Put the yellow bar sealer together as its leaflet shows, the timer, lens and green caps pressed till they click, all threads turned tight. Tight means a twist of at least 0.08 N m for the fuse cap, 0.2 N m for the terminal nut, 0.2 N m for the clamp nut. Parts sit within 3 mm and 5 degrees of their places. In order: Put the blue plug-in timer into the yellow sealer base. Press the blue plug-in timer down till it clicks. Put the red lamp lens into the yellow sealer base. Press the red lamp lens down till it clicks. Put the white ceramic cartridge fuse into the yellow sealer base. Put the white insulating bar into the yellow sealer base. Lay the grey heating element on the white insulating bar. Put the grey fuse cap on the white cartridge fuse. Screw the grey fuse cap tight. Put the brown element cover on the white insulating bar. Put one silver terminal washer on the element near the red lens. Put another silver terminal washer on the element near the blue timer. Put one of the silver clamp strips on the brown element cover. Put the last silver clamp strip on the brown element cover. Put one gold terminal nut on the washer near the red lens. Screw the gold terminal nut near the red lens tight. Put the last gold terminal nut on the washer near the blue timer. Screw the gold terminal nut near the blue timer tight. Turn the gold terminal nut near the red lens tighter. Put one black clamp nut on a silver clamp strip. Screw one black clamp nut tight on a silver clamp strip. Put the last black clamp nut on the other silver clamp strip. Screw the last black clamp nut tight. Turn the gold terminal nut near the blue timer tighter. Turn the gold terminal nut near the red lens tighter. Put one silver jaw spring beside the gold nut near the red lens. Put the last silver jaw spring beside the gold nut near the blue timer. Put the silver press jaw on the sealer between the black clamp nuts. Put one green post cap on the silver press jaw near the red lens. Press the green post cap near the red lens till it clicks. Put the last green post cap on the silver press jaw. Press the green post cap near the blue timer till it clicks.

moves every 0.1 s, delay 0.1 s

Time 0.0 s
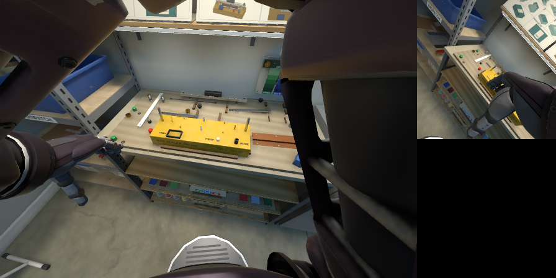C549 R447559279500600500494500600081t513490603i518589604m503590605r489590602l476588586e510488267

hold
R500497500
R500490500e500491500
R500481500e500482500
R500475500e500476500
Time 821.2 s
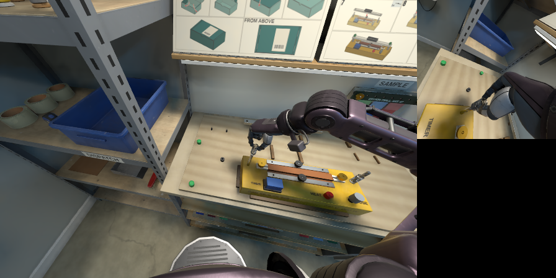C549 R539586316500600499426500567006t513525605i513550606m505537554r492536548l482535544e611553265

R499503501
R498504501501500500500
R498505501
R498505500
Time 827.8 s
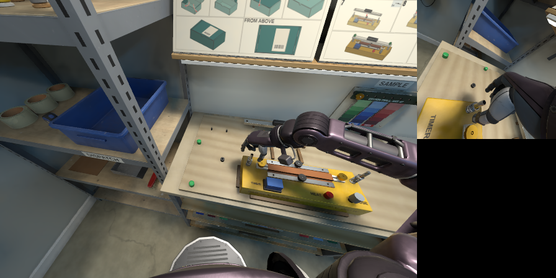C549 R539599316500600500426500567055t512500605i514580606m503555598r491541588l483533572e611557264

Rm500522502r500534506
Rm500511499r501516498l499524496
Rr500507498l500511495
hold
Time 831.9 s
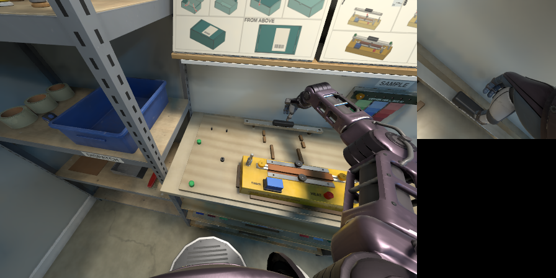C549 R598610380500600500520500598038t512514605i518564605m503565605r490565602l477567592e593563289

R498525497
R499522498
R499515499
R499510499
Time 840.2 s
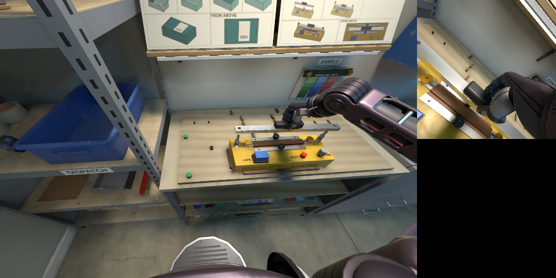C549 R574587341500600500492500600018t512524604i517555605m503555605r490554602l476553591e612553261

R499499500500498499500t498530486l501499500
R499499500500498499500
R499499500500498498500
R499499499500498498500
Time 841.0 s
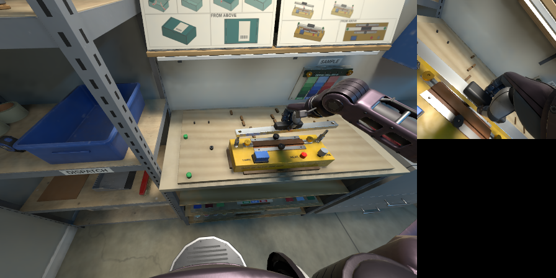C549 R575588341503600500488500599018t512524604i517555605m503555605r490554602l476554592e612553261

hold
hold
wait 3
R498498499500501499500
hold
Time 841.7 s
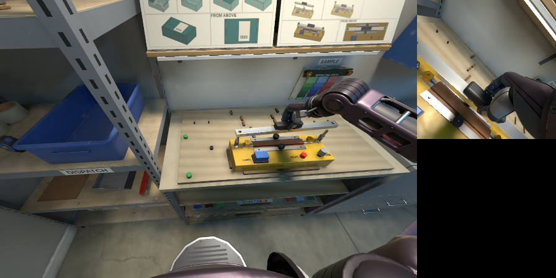C549 R575588341503600500488501599018t512524604i517555605m503555605r490554602l476554592e612554262

R498498500501501499500
hold
hold
Rt499529487l500498500
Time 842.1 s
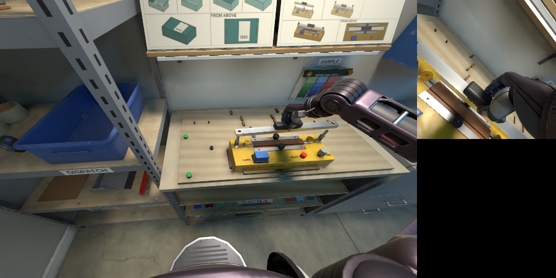C549 R574588341504600501489500599018t512524604i517555605m503555605r490554602l476554592e612554262

hold
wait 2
Ri501484494l501497499
hold
hold
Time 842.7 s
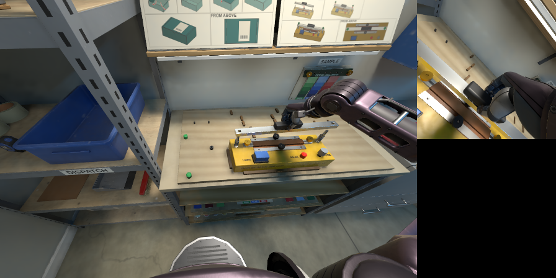C549 R574588341504600501489500599018t512524604i518555605m503555605r490554602l476553592e612554262

R499498498t500530487i499486495m500492497
R499500498500501499500
R499502498
R498503499
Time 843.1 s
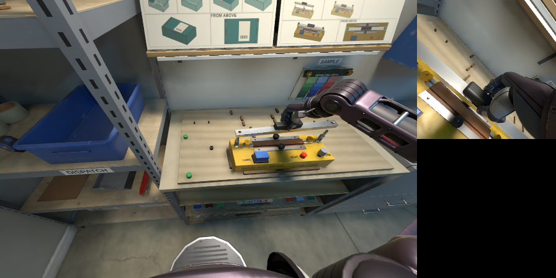C549 R575588341504600500490500599019t512524604i519554605m503555605r490554602l476553592e612554262

R498502499
R499502499
R499501499
R499501499
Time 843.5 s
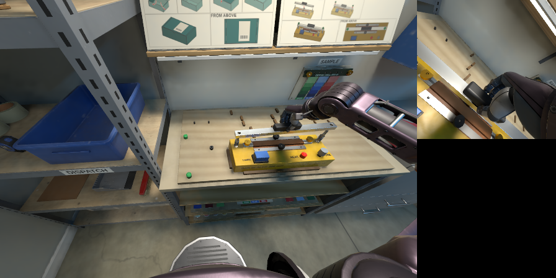C549 R575590341504600500490500600019t512524604i519554605m503555605r490554602l476553592e612554262

R499500499500500499500
hold
hold
hold
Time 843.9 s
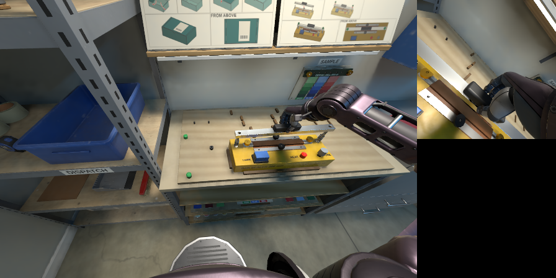C549 R575591341505600500490500599019t512524604i519554605m503555605r490554602l476553592e612554262

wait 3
Rt501530487
hold
hold
R498496498500500499500
R498494498500501498500
R498492498501502497500
R498492498501502497500
R498494499
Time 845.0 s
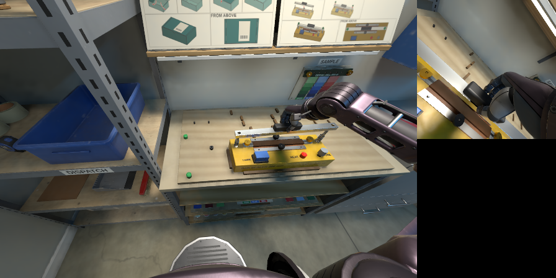C549 R574589341508600501492500600019t512524604i519554605m503555605r490554602l476553592e612554262

R498496501500500499500
R499499501
R499500500
hold
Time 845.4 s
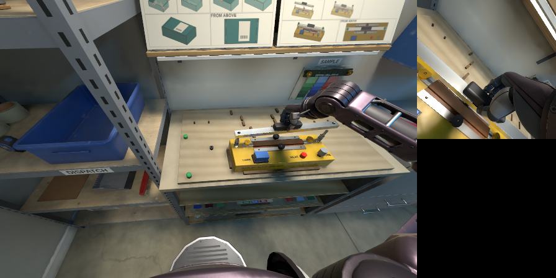C549 R574589341509600500492500600019t512523604i519554605m503554605r490554602l476553592e611554263

R498499499
hold
R498499499t502530487i498485495l502498500
hold
R499499498
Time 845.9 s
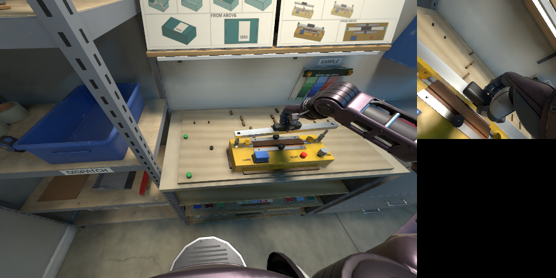C549 R574590341509600501492500600019t512524604i518554605m503555605r490554602l477554592e611554263

hold
R500499499
hold
hold
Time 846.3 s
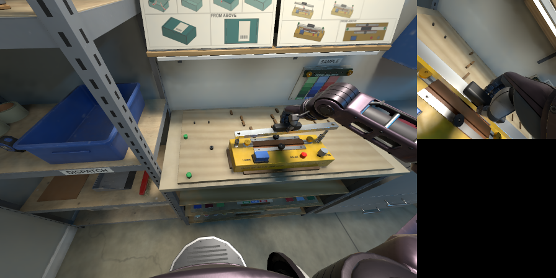C549 R574590341508600501492500600019t512524604i518554605m503555605r490554602l477554592e612554263

hold
R499499499l500498499
hold
R499499500
hold
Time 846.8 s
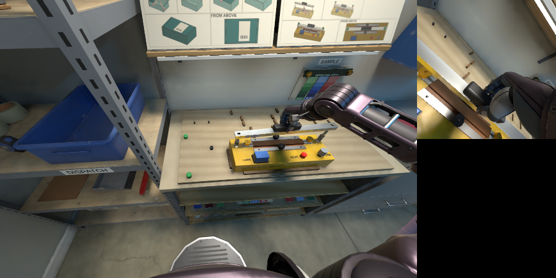C549 R574590341508600501492500600019t512524604i518554605m503555605r490554602l477554591e611554263

R498499499
hold
hold
R499498499
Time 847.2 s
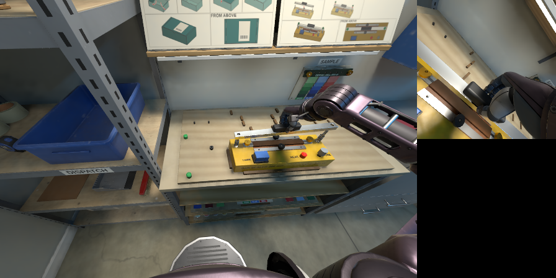C549 R574591341508600500492500600019t512524604i518554605m503555605r490554602l477554591e611554263

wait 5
Rl499498500
hold
hold
hold
R500500499500500503500
R501501500500500505500
R501501500500500505500
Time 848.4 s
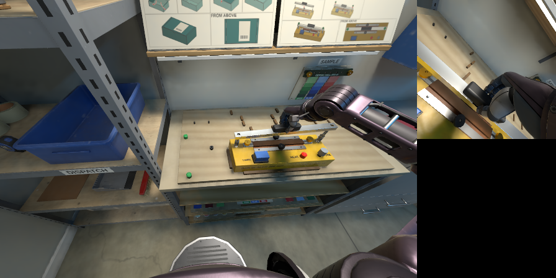C549 R575592341505600500491500600019t512524604i518554605m503555605r490554602l476554592e612555262

R500500500500500503500t503530487l500497499
hold
R499499499500501501500
R499499499
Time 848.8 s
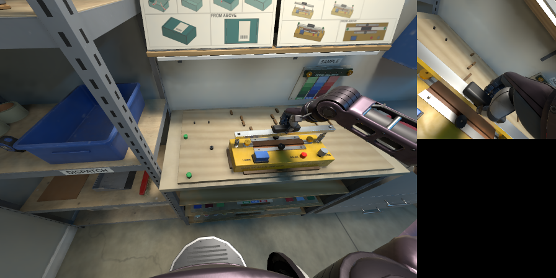C549 R575592341502600500491500600019t513523604i518554605m503554605r490554602l476553591e612555261

R499499499
R499499499
hold
hold
hold
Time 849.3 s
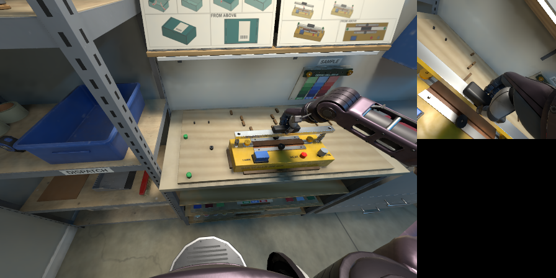C549 R575593341502600500492500600019t513523604i518554605m503555605r490554602l477554592e612555261

hold
hold
Rm501492497l501498500
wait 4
R498498499500500501500
hold
hold
R499497500
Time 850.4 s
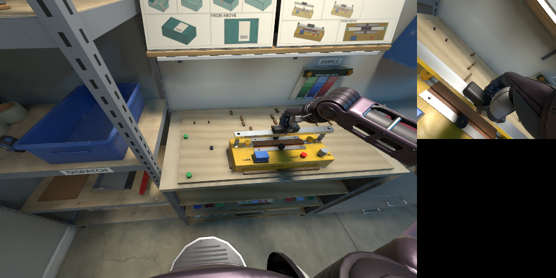C549 R575593342501600500491500600019t513523604i518554605m503554605r490554602l477553592e612555261

R499498500
R498499499
R498501499500500501500
R499502499
R499503499
R499503499
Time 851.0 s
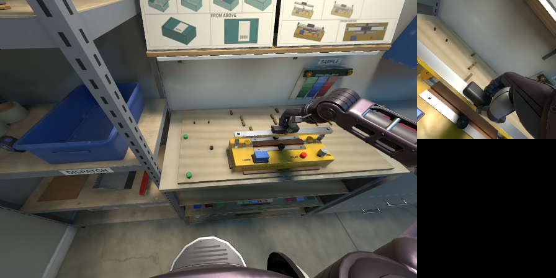C549 R574594341500600500491500600019t513523604i518554605m503554605r490554602l477553592e612555261

R498504499
R498504499
R498504499
R499503499
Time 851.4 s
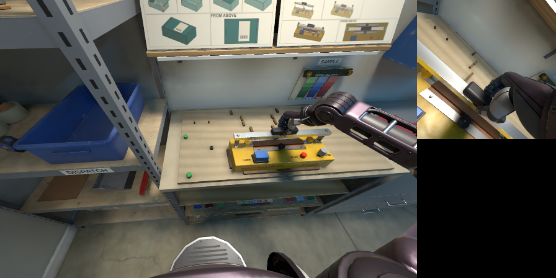C549 R574596341500600500491500600019t513523604i518554605m503554605r490554602l477553592e612556261

R499503499
R499504499
R499504499
R499504499
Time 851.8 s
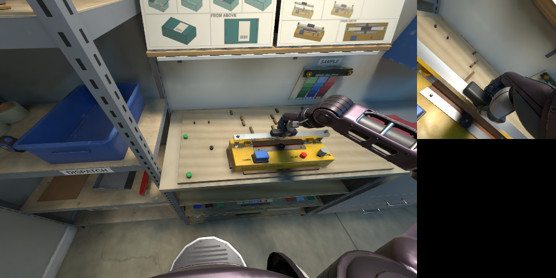C549 R574599341500600500491500600019t513523604i518554605m503554605r490554602l477553592e612556261

R499503499
R499498499
hold
R499498500
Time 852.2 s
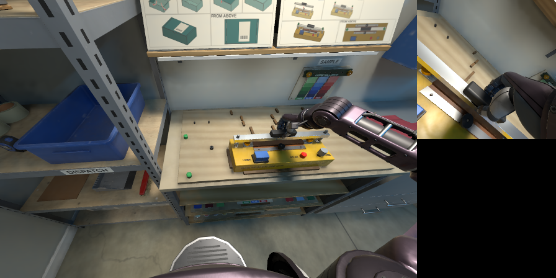C549 R575599341500600500491500600019t513523604i518554605m503554605r490554602l477553592e612556261

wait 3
R499499500t501516495i499492498m500496498r500498499l500499500
Rt500501500i500499500m500499500r500499500l500500501
Rt500498500i500502500m500502500r500502500l500502500
Rt500496500i500504500m500504500r500504500l500503500
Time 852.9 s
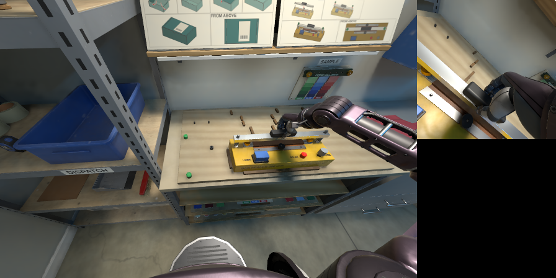C549 R575599342500600500491500600022t513521605i518555605m503555605r490555602l477554592e612556261

R499500499t500493500i500509500m500509500r500508500l500511499
Rt500493500m500507500r500507500
Rt500496500i500504500m500504500
Rt500499500
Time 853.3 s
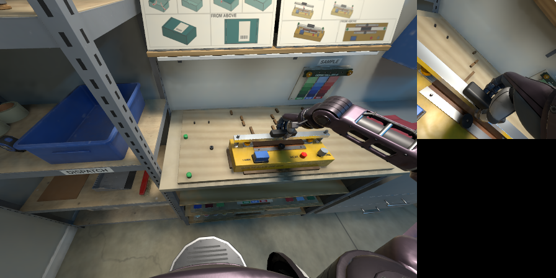C549 R575599342500600500491500600036t513515605i518564605m503563605r490562602l477564591e612556261

R499498499t500501500
R499496499
R498493500
R498491500
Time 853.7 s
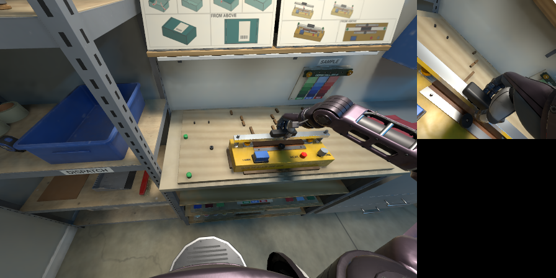C549 R575598341500600500491500600035t513515605i518563605m503563605r490563602l477565591e612556261

R498488500
R499485499
R499487499
hold
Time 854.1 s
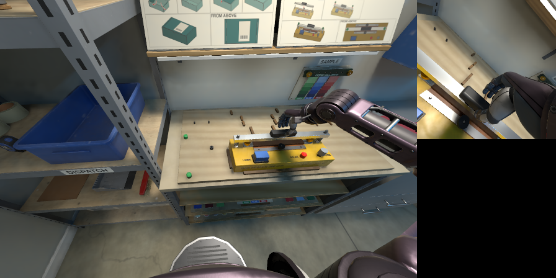C549 R574593341500600500491500600035t513516605i518563605m503563605r490563602l477565591e612555261

R499498500
R499499500
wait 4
Ri500501500m500499500
Rt500494501i499507501m500491495r500496498l500499500
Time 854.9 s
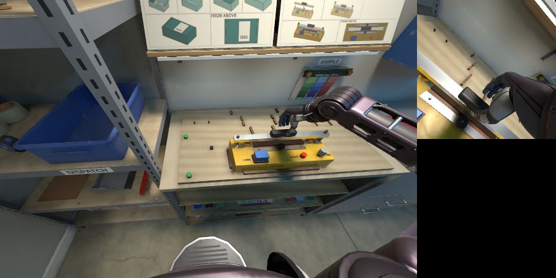C549 R574592341500600500491500600035t513516605i518563605m503563605r490563602l477565591e612555261

Rt500485501i497517501m501481483r500484489l502488498
Rt500478499i495522499m502476467r502471469l505474486
Rt500479497i496519497m502483463r502475462l506469468
Rm501493475r502487468l503480463
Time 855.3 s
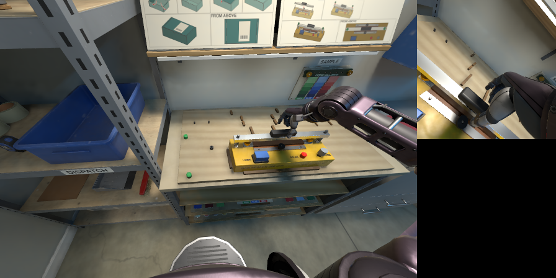C549 R575592341500600500491500600053t513496605i514585605m505538574r491535575l481539578e612555261

Rt500493499m500499490
Rm500500497l500500490
Rr500501496l500500496
Rl500500498
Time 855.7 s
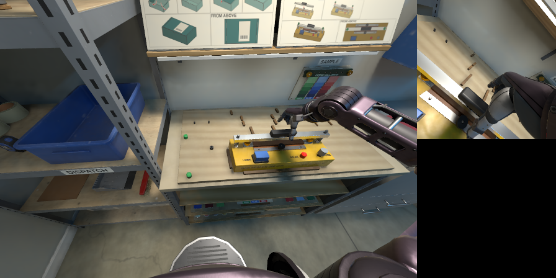C549 R575592341500600500491500600061t512489603i513587605m505537563r492533558l482532552e612555261

R494497501t500514502i499488501
R485493503500499500500
R472491506500498500500t500512501i500488500
R459494508500497500500i500491499
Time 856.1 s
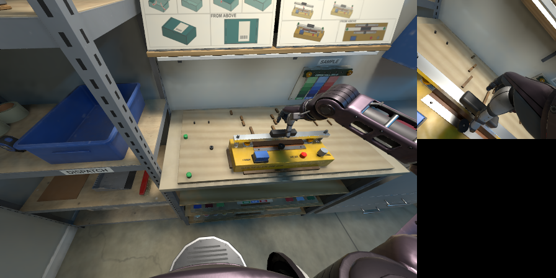C549 R569590343500600500490500600042t512501606i512575606m505537563r492534556l482532550e611555265

R450499510500497500500t500504499i500490500
R445503512500497500500t500503498i500495500e478506537
R445504512500497500500t500508499i500495500e476498537
R444504512500496500500t500510500i500496500e474492536
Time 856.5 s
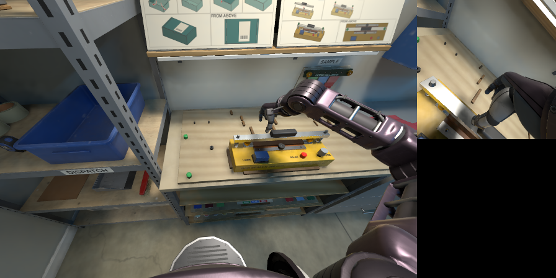C549 R549591347499600500486500599032t513507605i512567605m505537563r492534556l482532550e603557279

R445505511500496500500t500502500i500495500m500500499r500500499e471489535
R445505511501496500500t501512499i502484497m500500497r500500498l500501498e469489533
R446508511501497500500t500502500i500496500m500500499r500500499l500500499e467495531
R447512511500497500500t501516497i502487497m500500499r500500499l500500499
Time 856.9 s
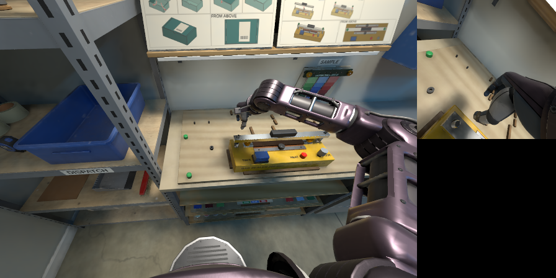C549 R528593353500600500481500598017t513517604i514555604m505537561r492534555l482533549e590553293

R447516510500497500500t499498500i499508501m500500501r500500501l500500501
R447518510500496500500m500500501
R448519510501496500500
R449519510501497500500m500500501
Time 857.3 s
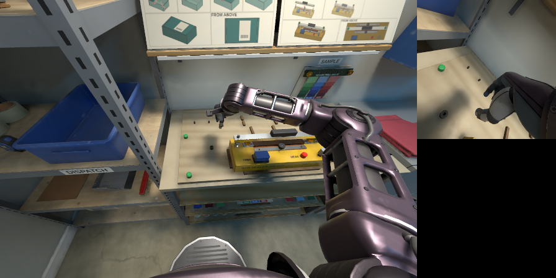C549 R508600357500600499476501597021t512516604i513562605m505537562r492534555l482533550e574557303

R448520510501497500500e456510516
R448520510500497500500e453508514
R449519510501496500500
R450519510501496500500
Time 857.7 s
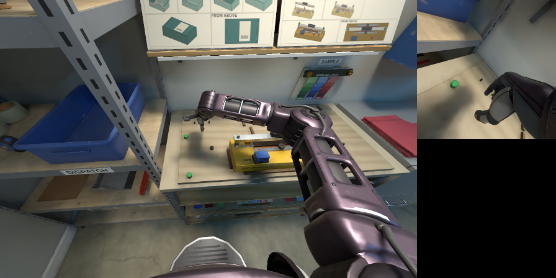C549 R488608362500600499472501596022t512515604i513563605m505537562r492534556l482533550e556561310

R456517509
R464513507500498501500
R477508504
R489503501
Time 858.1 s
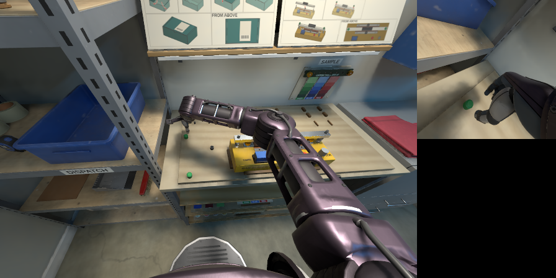C549 R474614365500600499469501595022t512515604i513563605m505537562r492534556l482533550e541565311

R497500500501500500500
hold
hold
hold
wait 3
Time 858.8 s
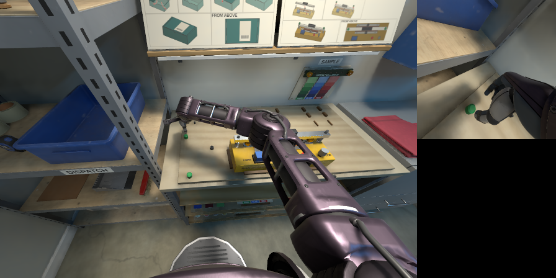C549 R473614366500600500469500595022t512515604i513563605m505537562r492534556l482533550e540565311

hold
hold
R500500499
hold
R500500498
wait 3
R500507499
R500515498
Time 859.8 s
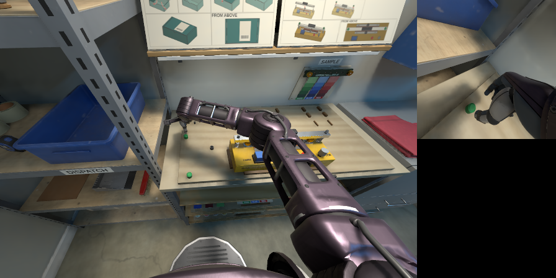C549 R473614365500600500469500595022t512515604i513563605m505537562r492534556l482533550e541565311

R500522498
R500522498
R500519498e499507498
R500514498
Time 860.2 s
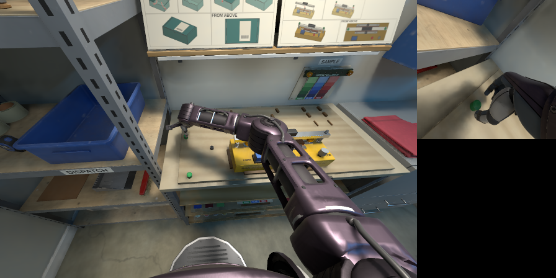C549 R474622365500600500469500595022t512515604i513563605m505537562r492534556l482533550e540570310

R500509499500499499500
R499507499
hold
hold
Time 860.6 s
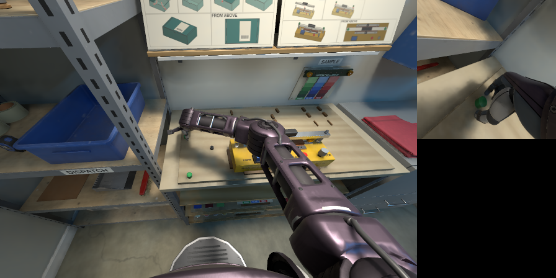C549 R474626365501600500468501595022t512515604i513563605m505537562r492534556l482533550e539571309

hold
R500499499501501500500t501505500i500496500
hold
hold
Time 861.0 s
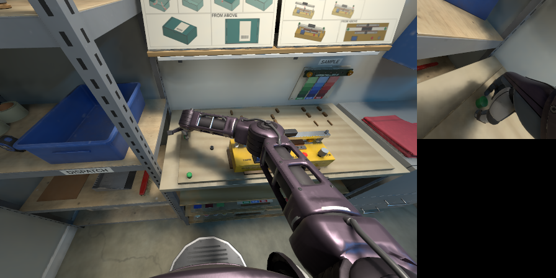C549 R474626365500600500469500595018t513518604i513561605m505537562r492534556l482533550e539571309

Rt500504500i500496500
Rt500503500i500496500
Rt500503500
Rt500504500i500496500
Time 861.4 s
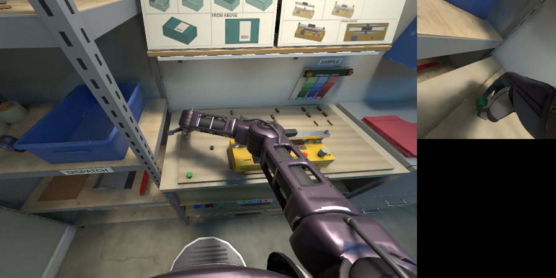C549 R474626365501600500469500595012t513522604i513557605m505537562r492534556l482533550e539571309

Ri500496500
Rt500504500i500496500
Rt500501500i500499500
Rt500506498i500495498m500500499r500500499l501500499
Rt501510497i502491497m500500497r500500497l501500498
hold
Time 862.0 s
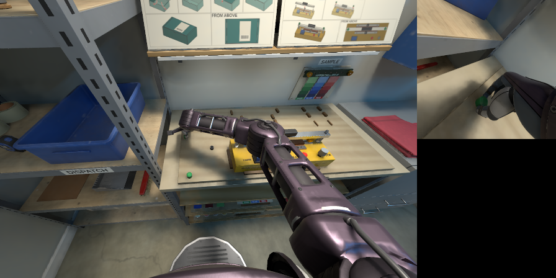C549 R474626365501600500469500595009t513524604i513554605m505537562r492534555l482533550e539571309

Ri502490498m500500497l501500498
R499498499m500500497r500500498l500500498
R499494499r500500498
R500490499m500500497r500500498l500500498
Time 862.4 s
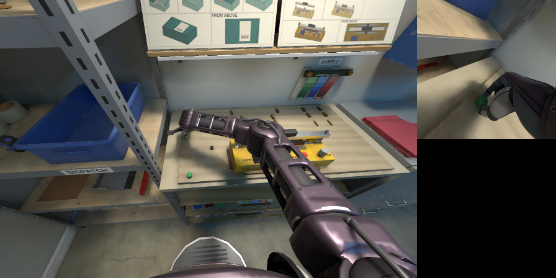C549 R474626365501600500469500595008t513525604i514554605m505537558r492534552l483533547e539571309

R500486499
R503480498m500500497r500500498l500501498
R508473498
R520472496
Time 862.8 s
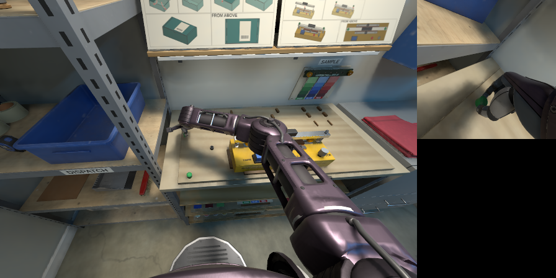C549 R475620365501600500469500595008t513525604i514553606m505537555r492533550l482534545e542567310

R535476495m500501498r500501498l500501498
R546481493e549488495
R553484492e552487492
R554485492
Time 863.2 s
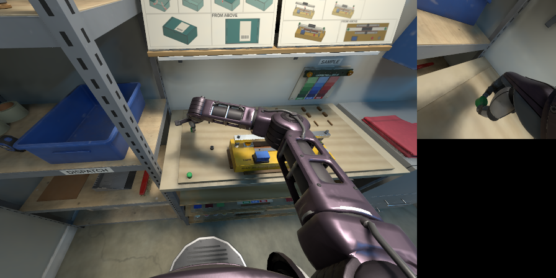C549 R489611363500600501469499595009t513525604i514553606m505538553r492534548l482535543e559562309

R554486492r499501499
R553486492
R554486492
R555485492
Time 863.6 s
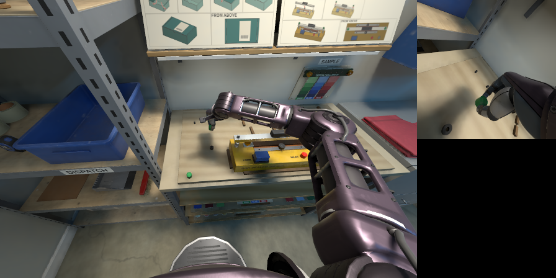C549 R510606360500600501469499595009t513525604i514553606m505538553r491535547l482535543e578559301

R554485492e542488473
R554486492
R554486492
R554486492
